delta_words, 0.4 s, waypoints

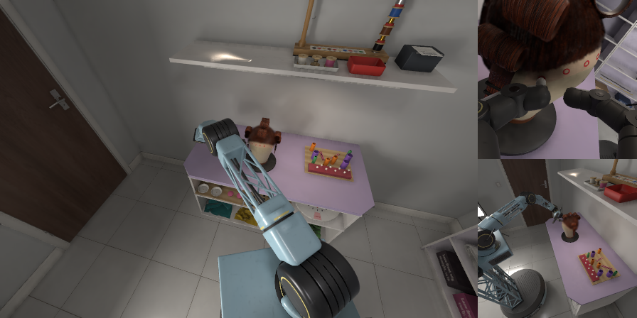R 41 759 804, 98 15 -10, -3 -40 -92, 13, tips 0 -20 158, 30 123 158, 0 17 160, -30 122 160. Base. Camera 938, 0 74 67, 100 0 0

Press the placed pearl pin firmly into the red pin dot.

R right 11 up 1 away 1 tipaway 0 open 1t500499500i500502499m500500500r500504496 B500500500
